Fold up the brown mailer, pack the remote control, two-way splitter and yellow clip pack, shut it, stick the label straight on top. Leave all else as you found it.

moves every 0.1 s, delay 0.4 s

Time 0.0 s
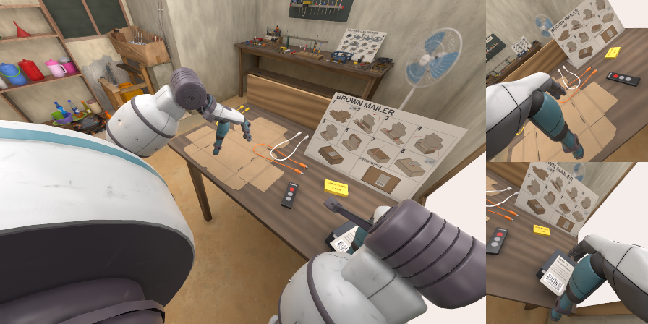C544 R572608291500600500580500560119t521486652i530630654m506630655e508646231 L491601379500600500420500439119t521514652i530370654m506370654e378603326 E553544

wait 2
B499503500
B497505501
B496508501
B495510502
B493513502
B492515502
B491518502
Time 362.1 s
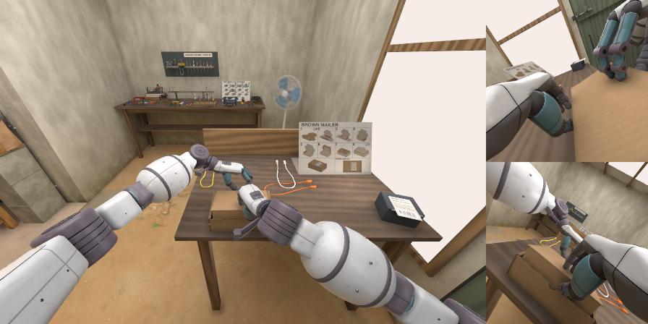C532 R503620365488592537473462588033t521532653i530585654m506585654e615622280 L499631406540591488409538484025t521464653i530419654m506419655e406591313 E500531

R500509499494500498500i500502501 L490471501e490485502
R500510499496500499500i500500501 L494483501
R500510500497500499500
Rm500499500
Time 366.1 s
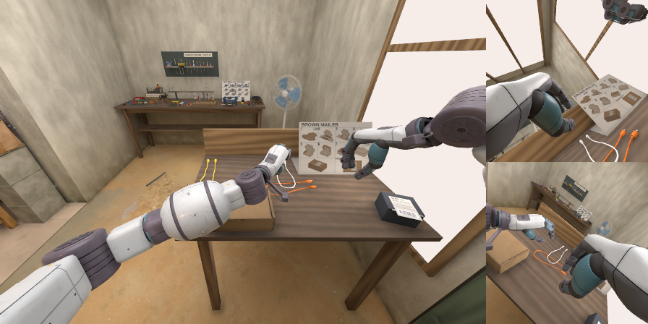C532 R584572360495599516473483595024t521536654i530580655m506580655e663575252 L543594404541554573474584453025t521464653i530419654m506419655e410608304 E500531

hold
L500501500
Lt500501500i500498501m500501499
Lt500511502i499486503m500509493
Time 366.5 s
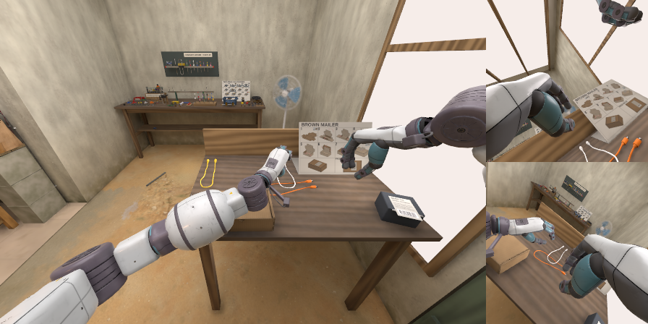C532 R584572360495599517473483595024t521536654i530580655m506580655e664575252 L543595404541552574475585454025t521464653i530419654m506419655e411612303 E500531

Lt500529503i496473503m501523472
Lt500537500i494460498m502524453
Lt500536496i493470496m502514451
Lt500523495i495480495m501504472
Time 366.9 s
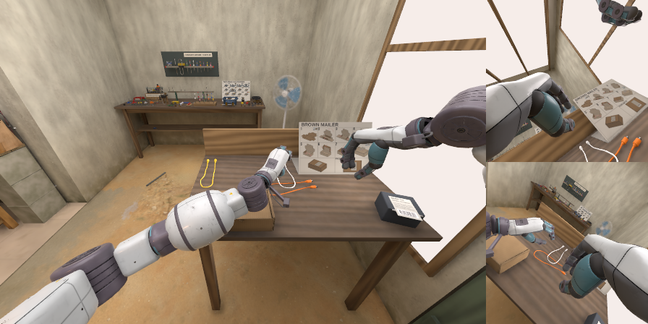C532 R584572360495599516473483595024t521536654i530580655m506580655e663575252 L543595404541553574475585454032t521471655i529410657m506426650e411612302 E500531

Lm500501490
Lt500505499m500499495
Lm500499496
hold
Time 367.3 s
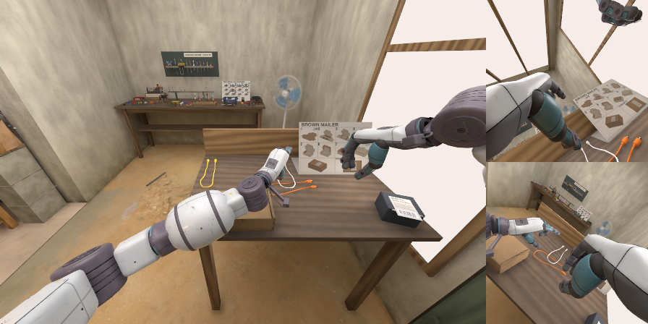C532 R584572360495599516473483595024t521536654i530580655m506580655e663575252 L543595404541553574475585454078t521509653i522375654m508446598e411612302 E500531

hold
B499500498
B497497489
B493492474
B488488457
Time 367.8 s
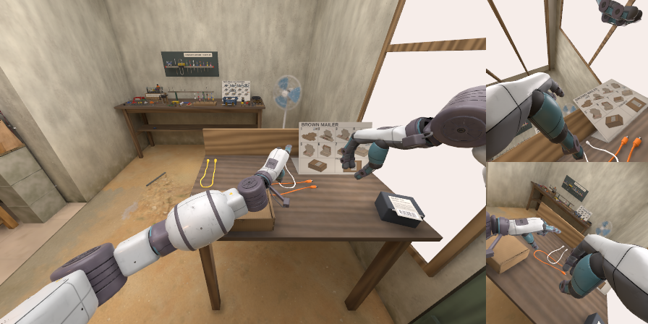C532 R584572360495599516473483595024t521536654i530580655m506580655e663575252 L543595404541553574475585454086t521514652i521371653m508446593e411612302 E500531

B484484444
B482482436
B481481432
B481482432
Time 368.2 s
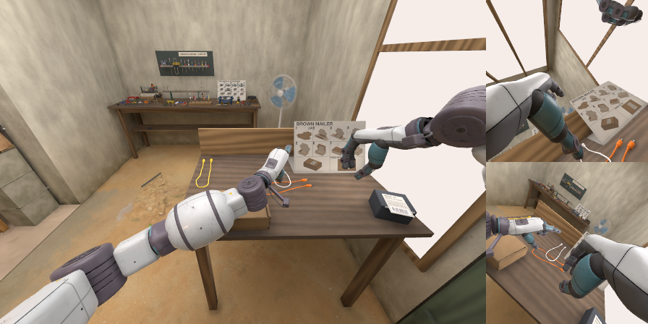C532 R584572360496599516473483595024t521536654i530580655m506580655e664575251 L543595404542553574475585454085t521514652i521371653m508446593e412612301 E500532

B482483437
B485485447
B488488459
B493493474
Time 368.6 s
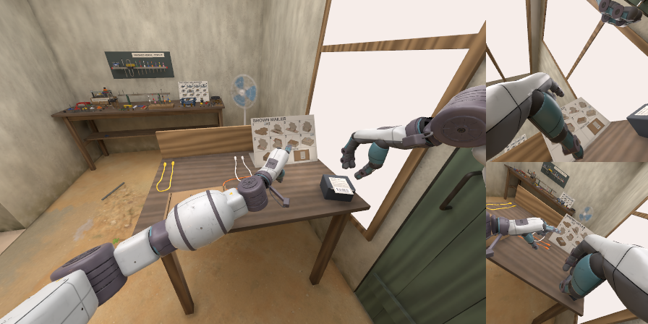C532 R584572360495599517473483595024t521536654i530580655m506580655e666575247 L543595404541553574475585454085t521514652i521371653m508446593e415612304 E500531

hold
hold
hold
hold
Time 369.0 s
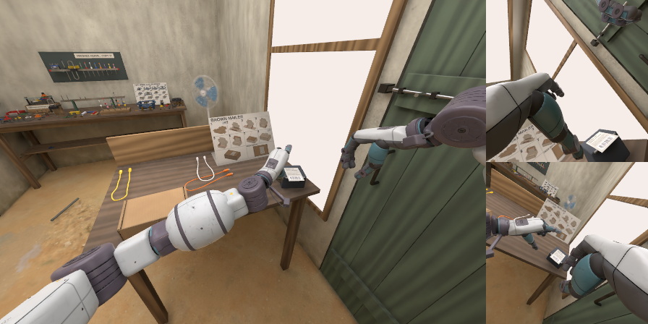C532 R583572360495598517473482595024t521536654i530580655m506580655e663575251 L542595404541553575475585454085t521514652i521371653m508446593e412612303 E500531

hold
hold
hold
hold
